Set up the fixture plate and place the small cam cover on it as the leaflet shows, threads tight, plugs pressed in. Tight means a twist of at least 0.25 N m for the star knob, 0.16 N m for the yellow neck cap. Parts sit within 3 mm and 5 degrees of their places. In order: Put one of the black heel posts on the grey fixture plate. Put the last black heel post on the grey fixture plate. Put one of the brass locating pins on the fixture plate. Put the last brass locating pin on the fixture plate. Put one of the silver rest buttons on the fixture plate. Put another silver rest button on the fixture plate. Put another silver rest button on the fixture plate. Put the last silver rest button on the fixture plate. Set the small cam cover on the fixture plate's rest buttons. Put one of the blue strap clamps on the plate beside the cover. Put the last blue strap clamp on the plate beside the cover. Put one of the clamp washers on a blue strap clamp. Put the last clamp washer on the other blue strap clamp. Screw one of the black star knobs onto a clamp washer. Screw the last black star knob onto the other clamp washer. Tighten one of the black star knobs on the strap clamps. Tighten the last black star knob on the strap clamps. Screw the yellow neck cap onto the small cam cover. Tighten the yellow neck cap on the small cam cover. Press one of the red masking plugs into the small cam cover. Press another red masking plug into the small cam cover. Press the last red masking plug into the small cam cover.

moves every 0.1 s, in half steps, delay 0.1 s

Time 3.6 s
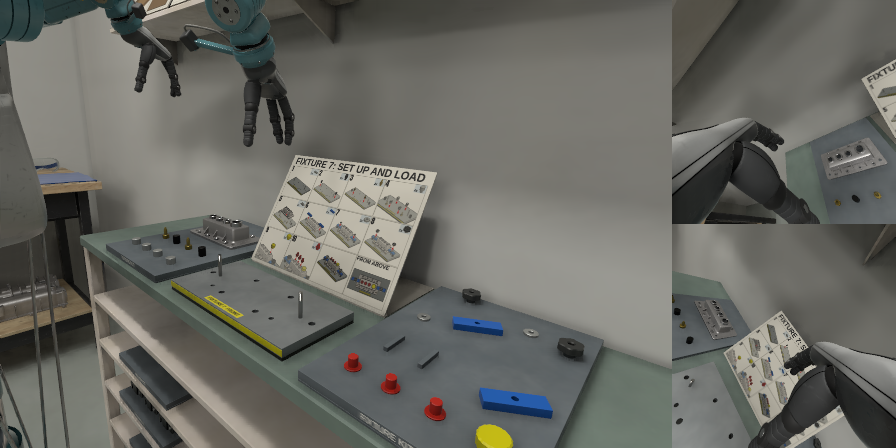C515 R475507429500600500535500594096t515488623i521606624m504606625e440406367 L396483500500600500464500407096t515512623i521394624m504394625e317447494

hold
B499498499
B497491498
B495482496
B492473494
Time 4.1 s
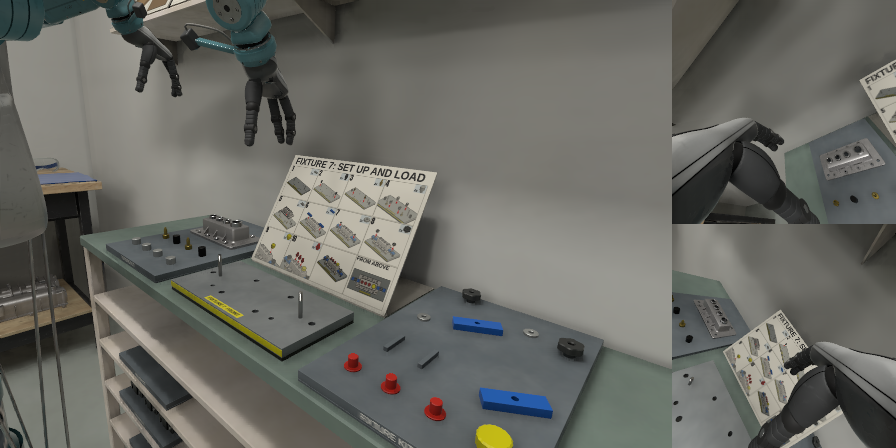C515 R477506427501600500536500593096t515488623i521606624m504606625e441406365 L398483499500600500464500407096t515512623i521394624m504394625e318447493

B490465492
B488458491
B486452489
B484447488
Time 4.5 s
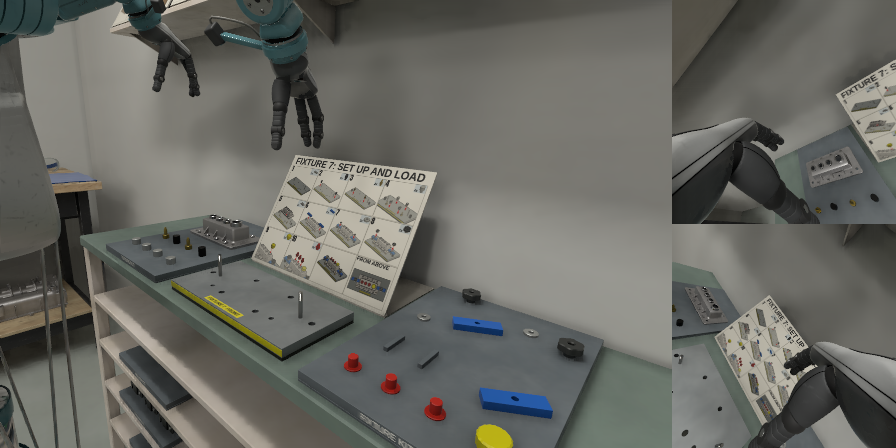C515 R492507413500600500538500592096t515488623i521606624m504606625e453406354 L415483487500600500462500408096t515512623i521394624m504394625e333447484

B482442487
B481439486
B481437486
B481436486
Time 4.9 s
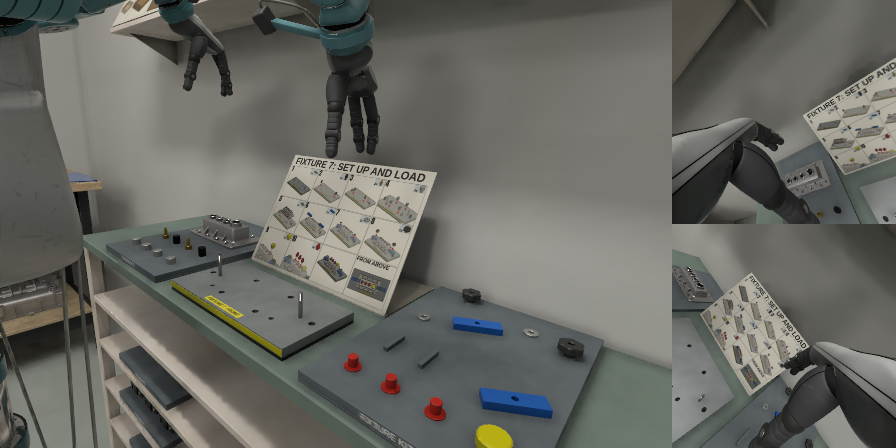C515 R514507389500600500542500591096t515488623i521606624m504606625e472406332 L441483466500600500458500409096t515512623i521394624m504394625e357447467

B480436485
B481438485
B482441486
B483444488
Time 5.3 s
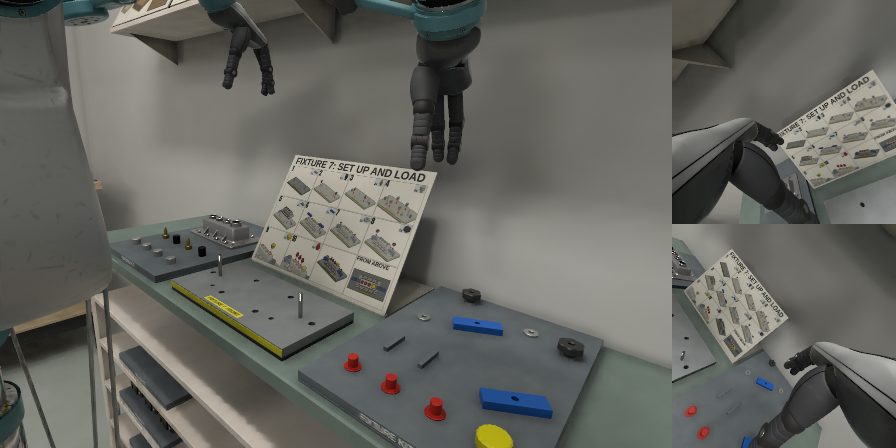C515 R537507362500600500546500589096t515488623i521606624m504606625e492406307 L467483442500600500454500411096t515512623i521394624m504394625e384447448

B485449489
B487456490
B489462491
B491470493
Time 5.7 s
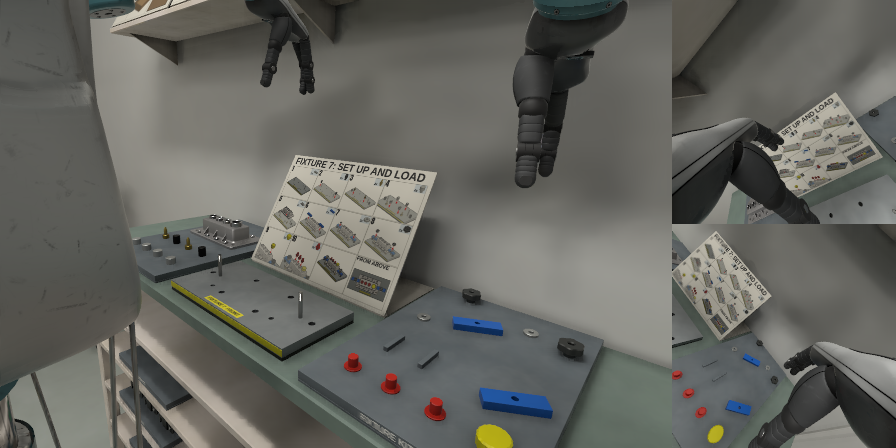C515 R554507341500600500549500587096t515488623i521606624m504606625e508406287 L487483424500600500451500413096t515512623i521394624m504394625e405447431

B493478495
B496486497
hold
hold
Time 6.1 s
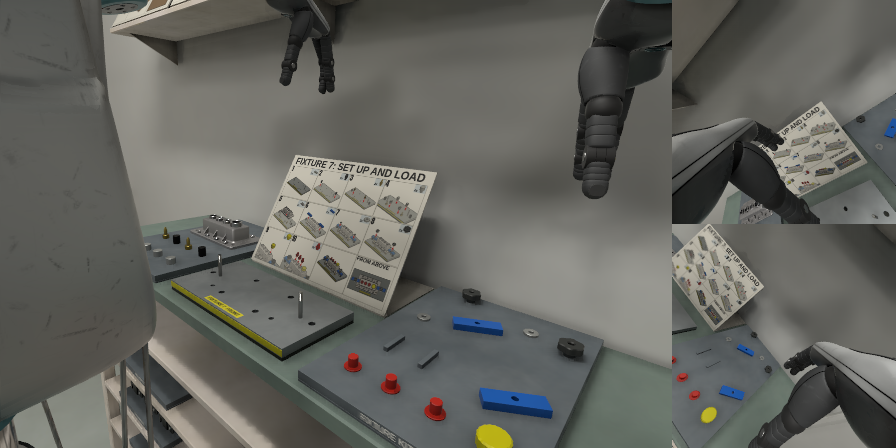C515 R560507332500600500550500586096t515488623i521606624m504606625e515406277 L494483416500600500450500414096t515512623i521394624m504394625e414447423

hold
hold
hold
hold
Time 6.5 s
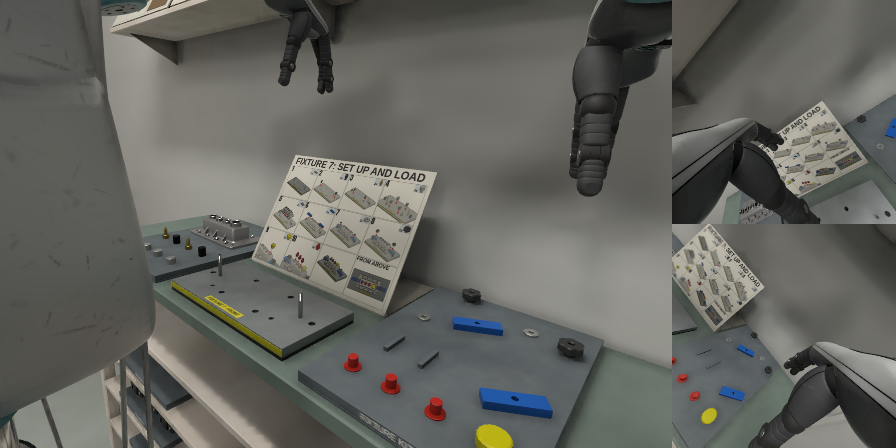C515 R560507333500600500550500586096t515488623i521606624m504606625e515406278 L494483417500600500450500414096t515512623i521394624m504394625e414447423

hold
hold
R500504500 L500504500
R500512500e501510503 L500512500e497502501
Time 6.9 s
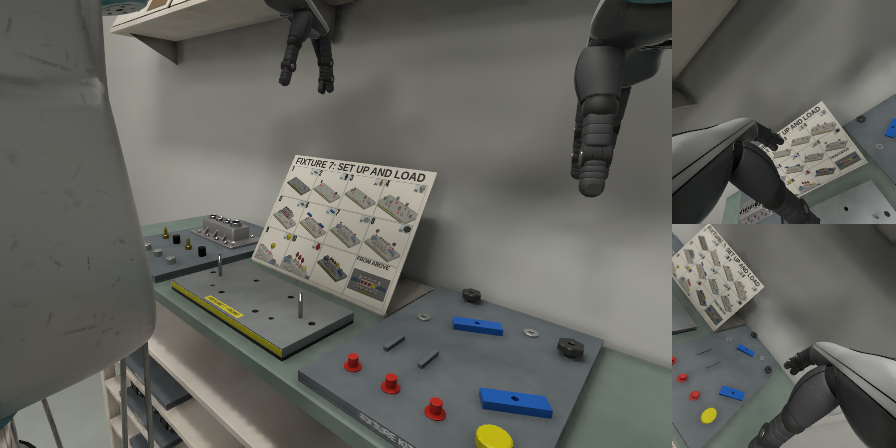C515 R560507333500600500550500586096t515488623i521606624m504606625e515406278 L494483417500600500450500414096t515512623i521394624m504394625e414447423

R500526500e499522506 L502526501e497510501
R500538500e499536506 L502538501e499520502
R502546501e503544502 L499548502e500530504
R502552501e509548501 L500552500e500536507
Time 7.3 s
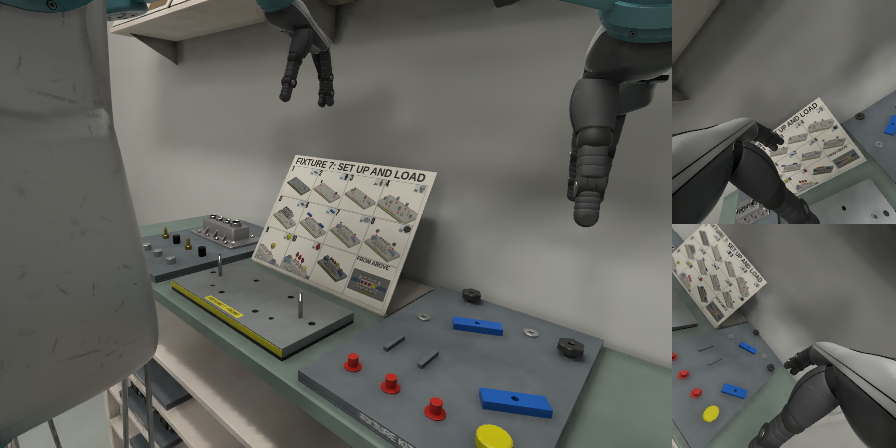C515 R560514333500600500550500586096t515488623i521606624m504606625e515411278 L494490417500600500450500414096t515512623i521394624m504394625e414450423

R500548500e506544501 L500548500e501536505
R500540500e498538503 L502538501e501532505
R499540502e499540502 L500540500e501534505
R499540502e498540503 L500540500e503536506
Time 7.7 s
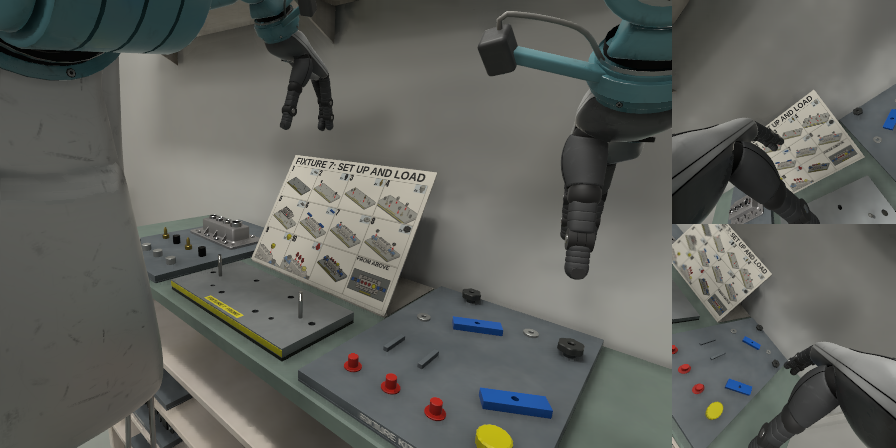C515 R560523333500600500550500586096t515488623i521606624m504606625e516421278 L494500417500600500450500414096t515512623i521394624m504394625e414457425

R500540500e497540505 L500540500e503536506
R500542500e499542502 L500542500e503536506
R500542500e500542500 L500544500e503536506
R500540500e499542502 L500540500e503536506
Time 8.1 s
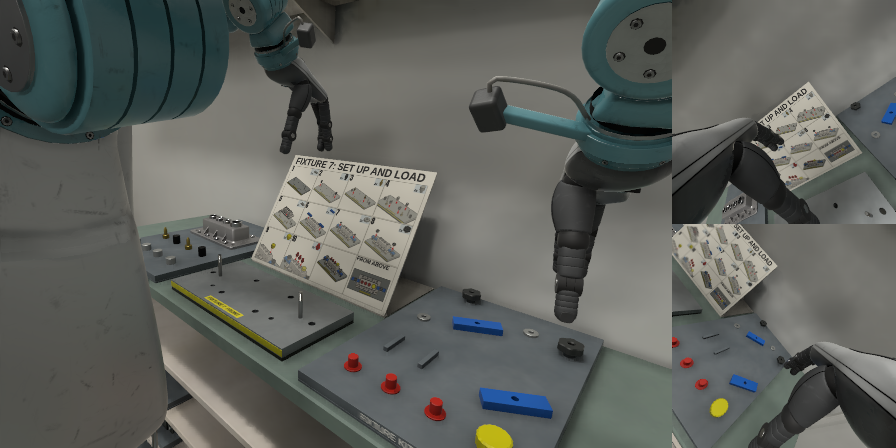C515 R560534333500600500550500586096t515488623i521606624m504606625e516432279 L494511417500600500450500414096t515512623i521394624m504394625e415467427

R500542500e498544499 L500540500e504536509
R500542500e499544497 L500540500e504536509
R500540500e498542496 L500540500e505534507
R501534498e492538498 L500532500e503530506
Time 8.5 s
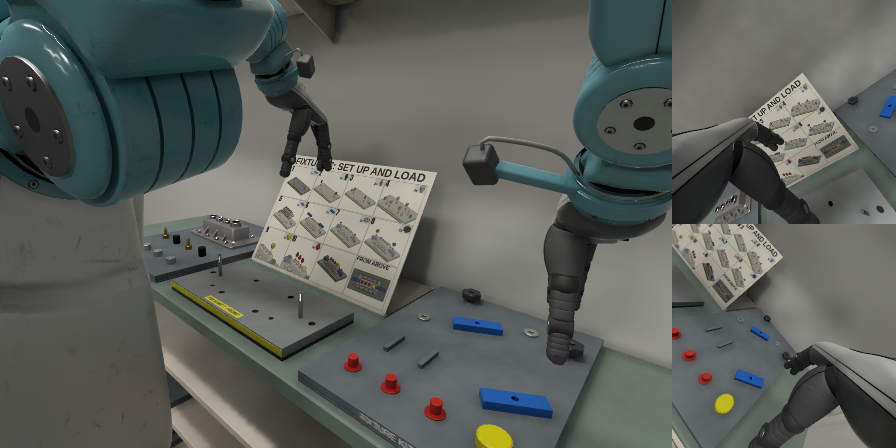C515 R560543333500600500550500587096t515488623i521606624m504606625e516441278 L494519417500600500450500414096t515512623i521394624m504394625e416475428

R499524497e485532503 L498524499e503526506
R498510499e488516500 Le501510503
hold
L499498497
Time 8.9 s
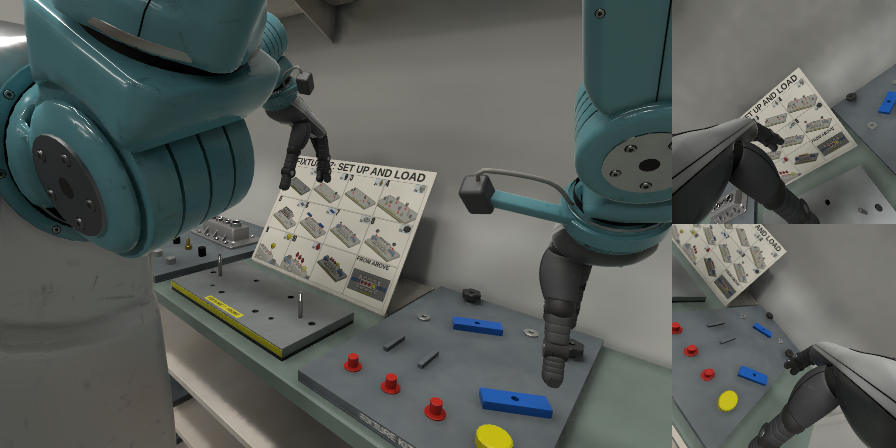C515 R560546333500600500550500586096t515488623i521606624m504606625e513446278 L494522417500600500450500414096t515512623i521394624m504394625e416478429

hold
hold
L502484501
L500468500
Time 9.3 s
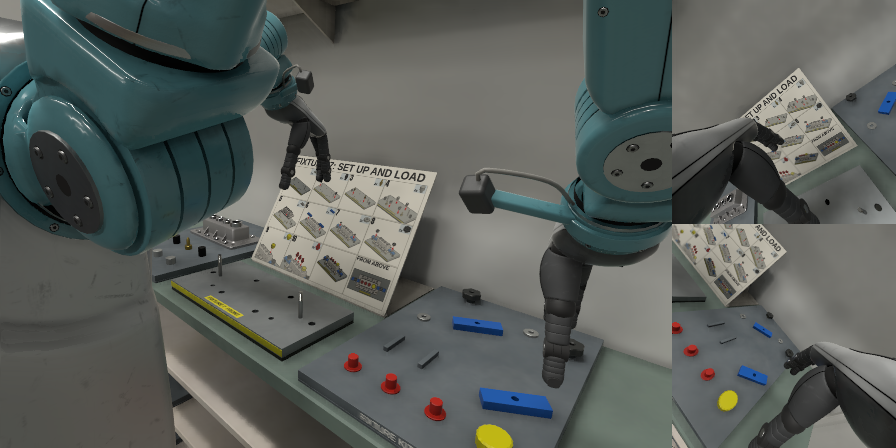C515 R560546333500600500550500587096t515488623i521606624m504606625e514445278 L494522417500600500450500414096t515512623i521394624m504394625e416478429

hold
L500504500
L502534501
L500554500
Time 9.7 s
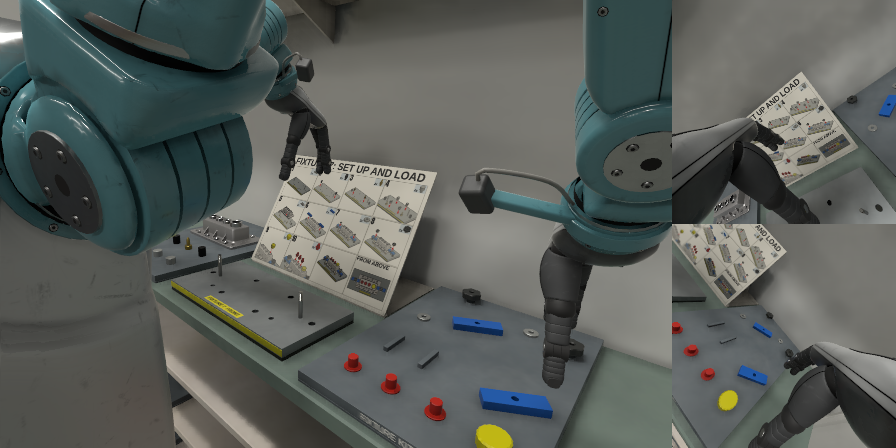C515 R560546333500600500550500586096t515488623i521606624m504606625e514445278 L494521416500600500449500414096t515512623i521394624m504394625e416477429

L500550500
L500532500
L500516500
hold
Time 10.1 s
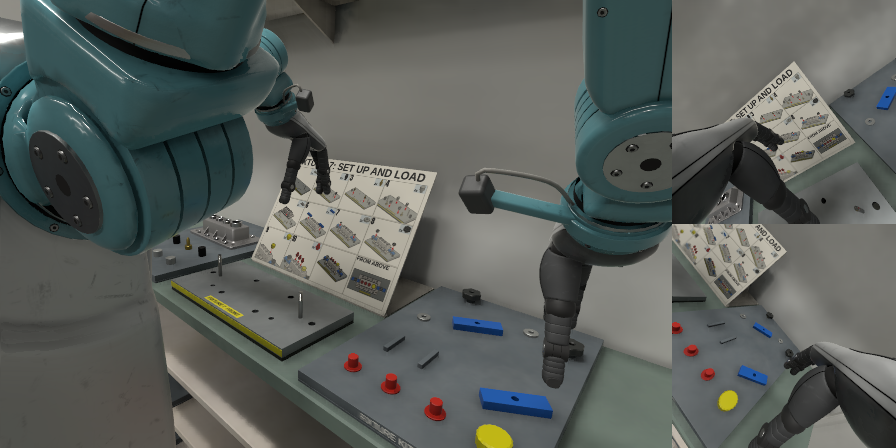C515 R560546333500600500550500586096t515488623i521606624m504606625e514445278 L494528416500600500450500414096t515512623i521394624m504394625e416481430

hold
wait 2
L500504496496502500500
L501510487489504498500
L503516479482504499500e498506503
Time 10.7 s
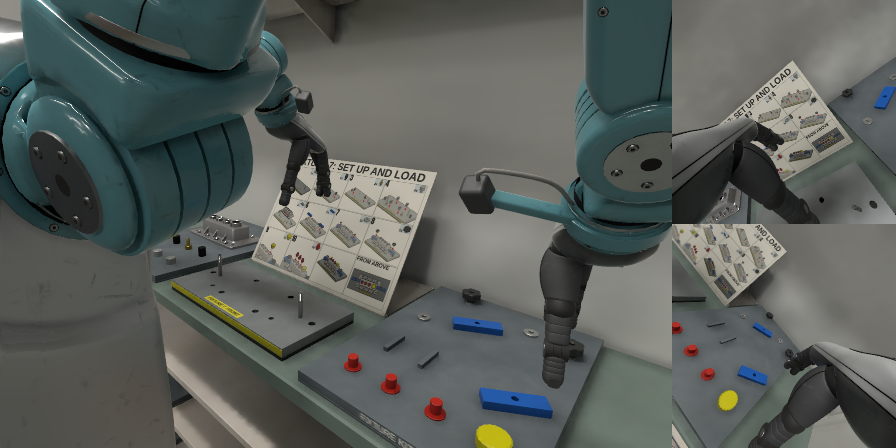C515 R560546333500600500550500586096t515488623i521606624m504606625e514445278 L494530415500600496448497414096t515512623i521394624m504394625e416482431

L505520468476506498500e494506506
L505522459470508496500e495512509
L505522447461510496500e490518513
L505520438453510494500e489524515
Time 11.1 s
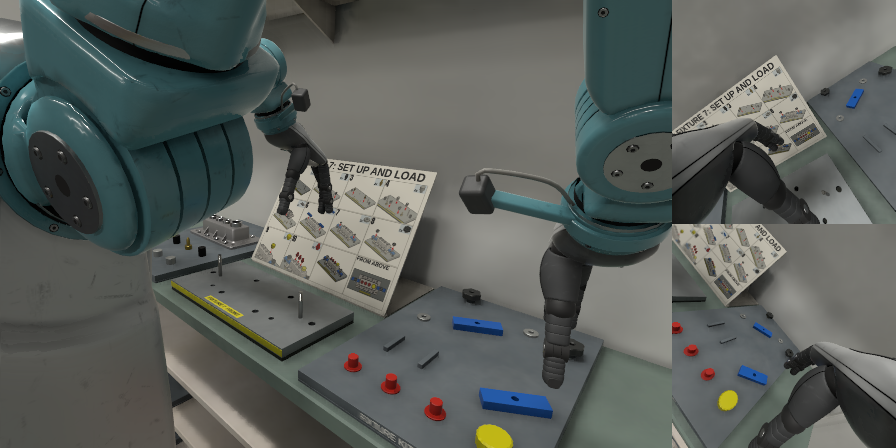C515 R560546333500600500550500587096t515488623i521606624m504606625e513446278 L495534405501597474443479420096t515512623i521394624m504394625e415484432

L506514430445508491500e486528517
L505502422440506488500e483528518
L507490419434504487500e483532518
L510474423426500485500e480534519
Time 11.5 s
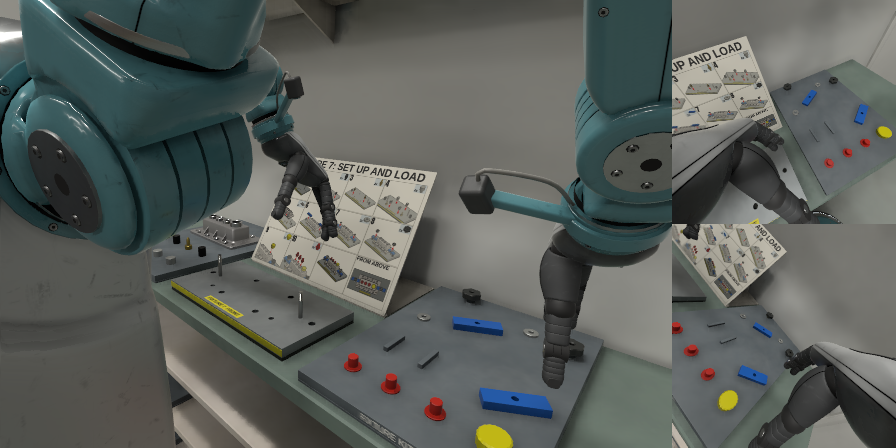C515 R560546333500600500550500587096t515488623i521606624m504606625e514446278 L497534387506576435437452438096t515512623i521394624m504394625e412490436

L514456427419494484500e475536520
L516438440416488482500e476538518
L520420461412482481500e470544520
L525408489407474481500e468548519
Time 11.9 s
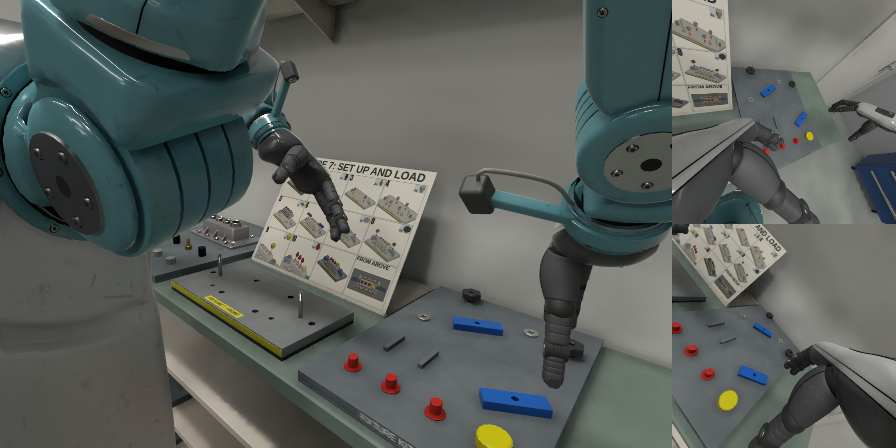C515 R560546333500600500550500586096t515488623i521606624m504606625e514446278 L500522374517532407433434466096t515512623i521394624m504394625e408496439

L531404522406464483500e468550516
L534404554404456486500e467548513
L534404584398452492500e468544512
L532412613395448497500e472538509
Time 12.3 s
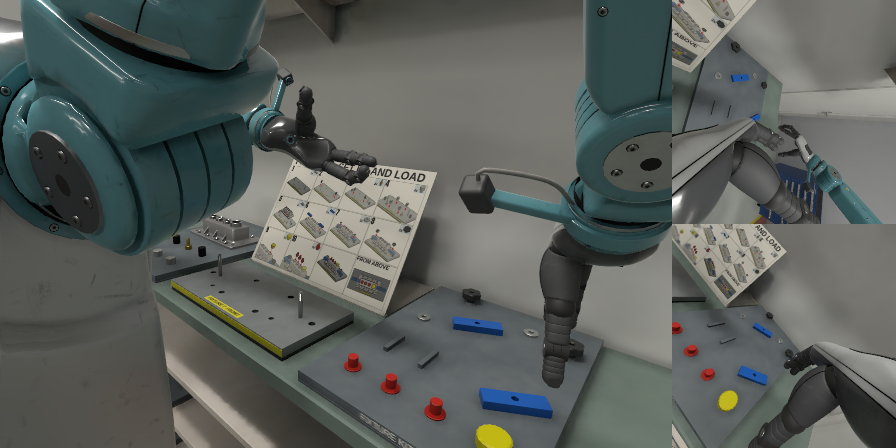C515 R560546333500600500550500587096t515488623i521606624m504606625e514446278 L508496384546455423431428500096t515512623i521394624m504394625e400507442

L527432638393444505500
L518464653394442513500
L507502661395442518500e477526503
L494540663396442523500e476530502
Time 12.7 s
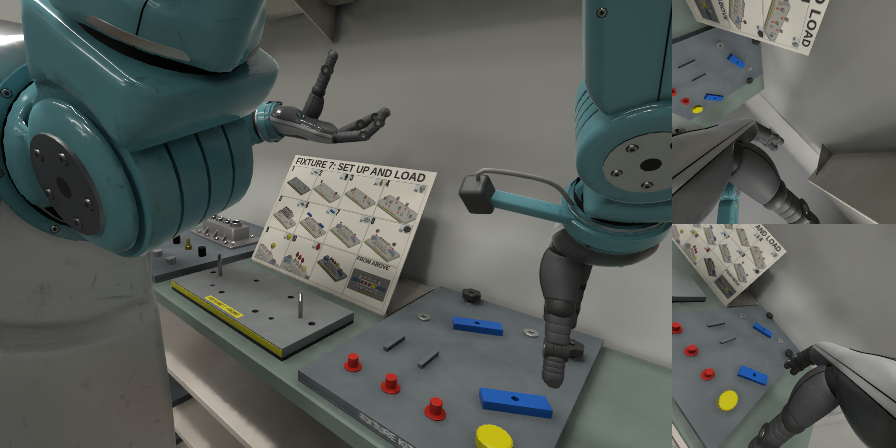C515 R560546333500600500550500586096t515488623i521606624m504606625e513446278 L513485414567427487430432523096t515512623i521394624m504394625e396511444

L472570669392442528500e470532504
L436576687379442522500e453534505
L399578700368442509500e435534504
L369582688365440498500e423532502
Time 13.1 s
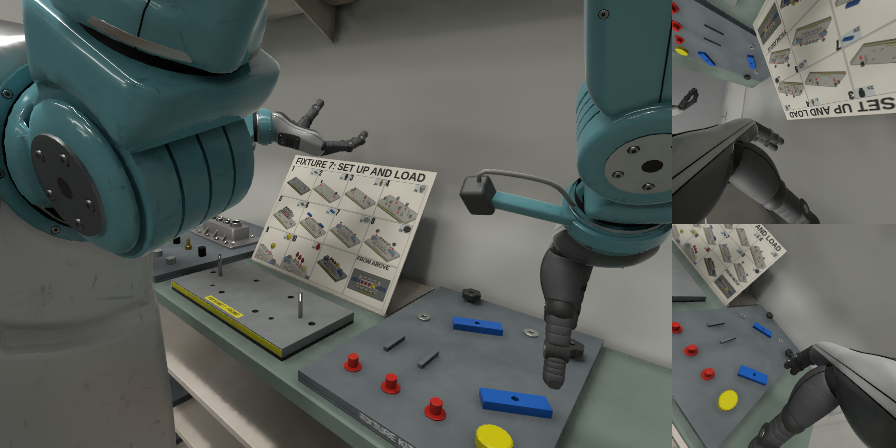C515 R560546333500600500550500586096t515488623i521606624m504606625e514446278 L501503461561474575424456547096t515512623i521394624m504394625e385520445

L353588655370440494500e422530499
L350588617378442492500e425526494
L352580581386446490500e427520490
L355566548396452488500e426512488
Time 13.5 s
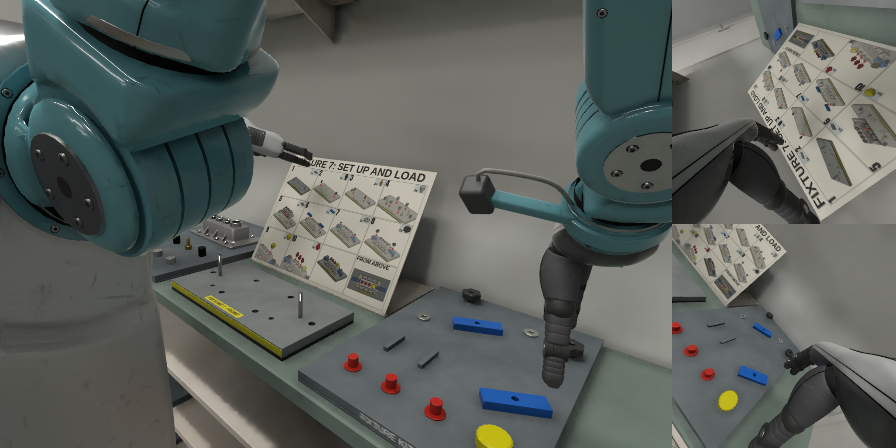C515 R560546333500600500550500586096t515488623i521606624m504606625e513446278 L472522487530543585406496535096t515512623i521394624m504394625e372525444

L361550524407458493500e431504488
L369534510425466503500
L378518499439478509500
L386504490449486512500
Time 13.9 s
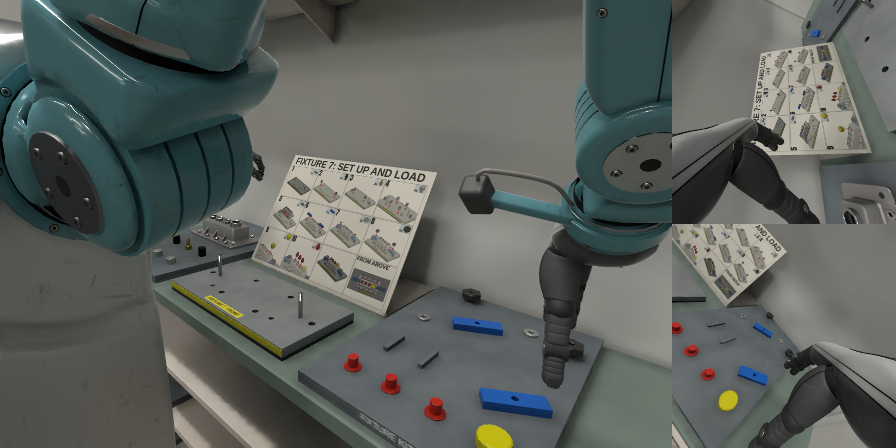C515 R560546333500600500550500587096t515488623i521606624m504606625e514446278 L441534490511587549401511504096t515512623i521394624m504394625e357525442

L395496481456490512500
L407488477463494509500
L420484475466498506500
L431482476472498505500
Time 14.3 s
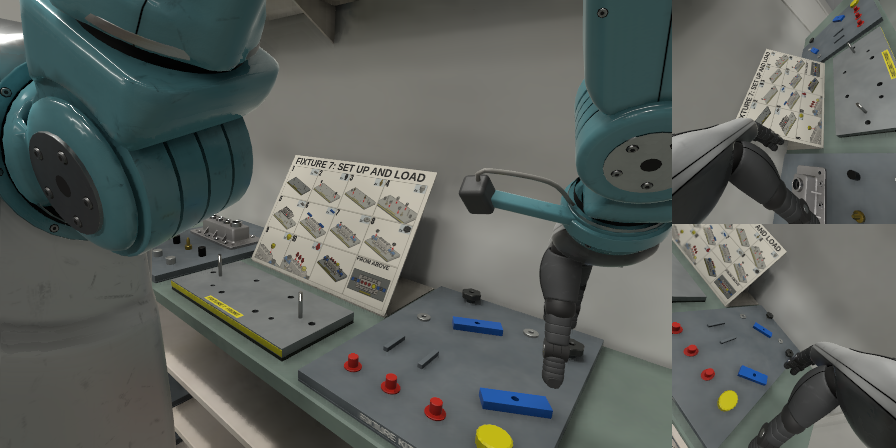C515 R560546333500600500550500586096t515488623i521606624m504606625e514446278 L419533485503598520400504495096t515512623i521394624m504394625e346521439

L442482476477500503500
L453482478480500502500
L463486483485500503500
L476488489490500501500
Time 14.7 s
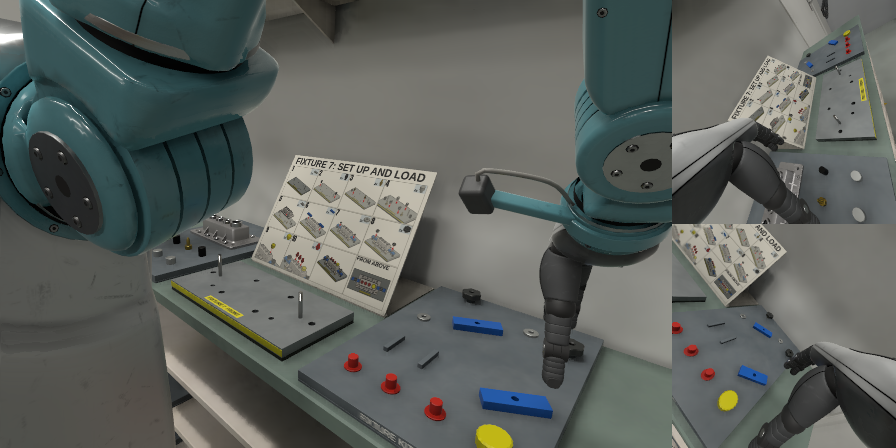C515 R560546333500600500550500586096t515488623i521606624m504606625e514446278 L406529478500600502400501494096t515512623i521394624m504394625e339517436

L488494493495502501500
L495498497
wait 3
Li498500500m500512501
Li496500500m500543488
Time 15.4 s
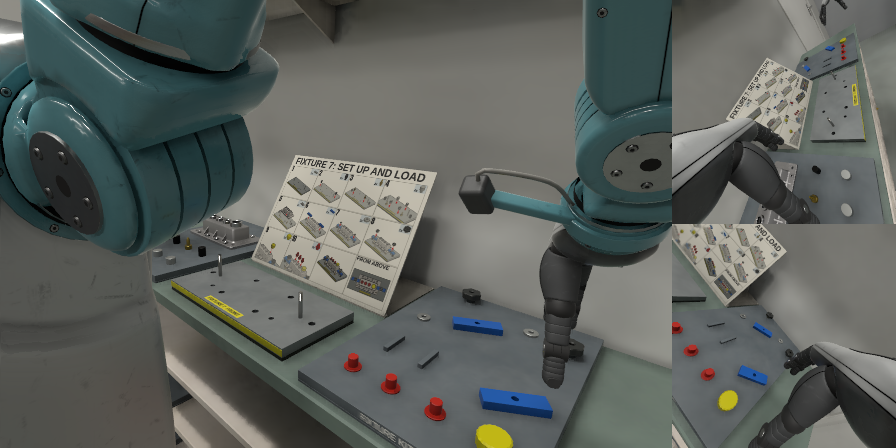C515 R560546333500600500550500586096t515488623i521606624m504606625e514446278 L405528477500600500400500495096t515512623i521394624m504394625e338517436

Li495500500m501558464
Lm502542455
Li498500500m502518467
hold
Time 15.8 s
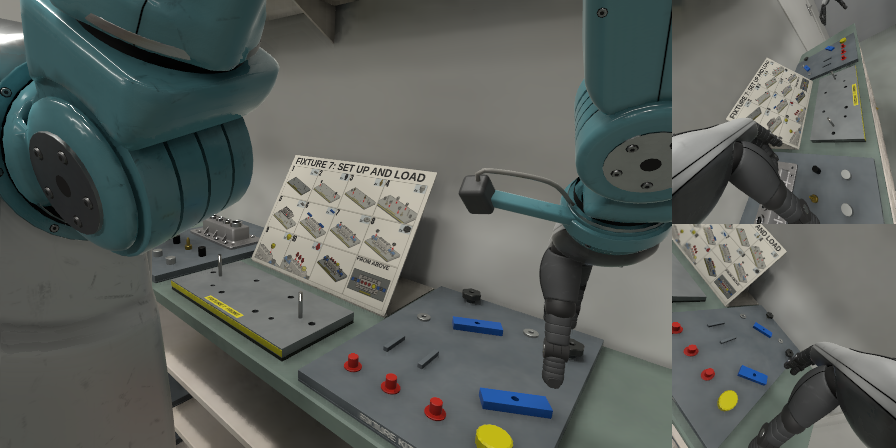C515 R560546333500600500550500586096t515488623i521606624m504606625e514446278 L405528477500600500400500495073t515512623i516395624m505452592e338517436

Lm500502493
Lm500500495
R495500509500496500500 L508502502500496500500t500495501i500505501m500500497
R483500525500488500500 L529508505500490500500t500490502i500510502
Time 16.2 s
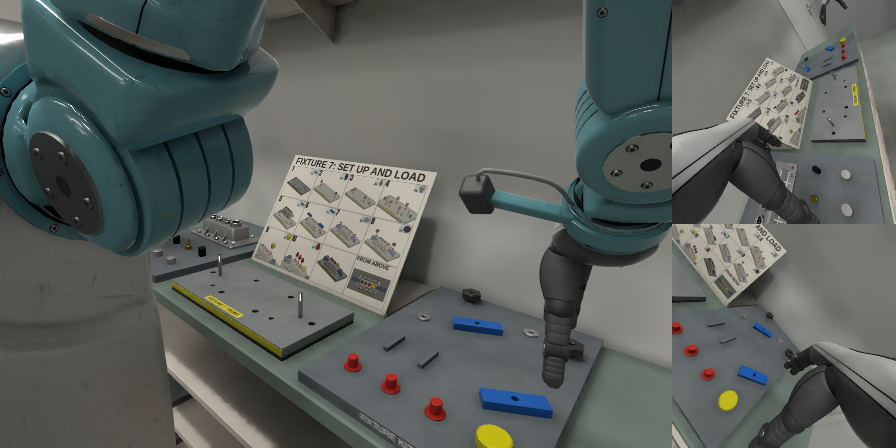C515 R560546333500600500550500586096t515488623i521606624m504606625e514446278 L405528477500600500400500495072t515512623i515394624m506457575e338517436

R471498546500476500500 L549524507500484500500t500488501i500512501
R460498565500466500500 L563548511500476500500t500487500i500513500
R452498576500460500500 L563570511501472498500t500490500i500511500
R446498582500458500500 L552586509501470498500t500489500i500512500e503530495
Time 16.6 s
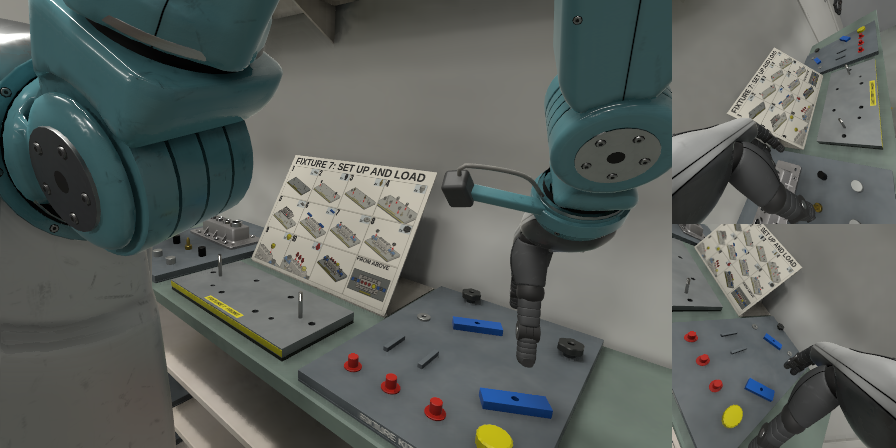C515 R554545342500600500536500593096t515488623i521606624m504606625e516445282 L414534479499600500401499483051t515499625i516409625m506457574e342519438

R445500584502456501500 L538596506501470498500t500488500i500512500
R445502584502456501500 L526600503501470498500t500490500i500512500
R449504581502458501500 L517600503500470500500t500491500i500507500
R453506574502460501500 L511594502500472500500t500491500i500505500
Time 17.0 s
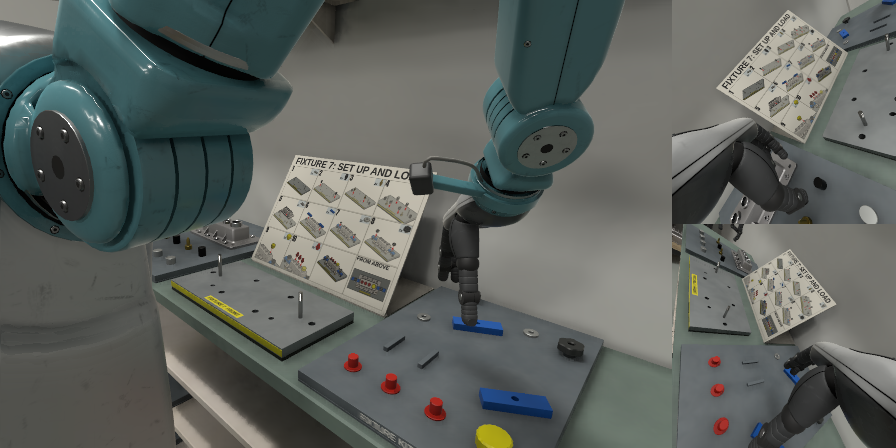C515 R543545360501600499504500600096t515488623i521606624m504606625e522445292 L423554480500600500408500462029t515485625i516424626m506457574e343527436

R462510561502468501500 L506578501501478498500t500499499i500504499
R475514539502478501500 L503556499501484498500t501491498i501514497m500500498
R486512520502488501500 L500532500502490501500t500498500i500501500m500499500
R496506507 L500512500t500491499i500506499m500500499
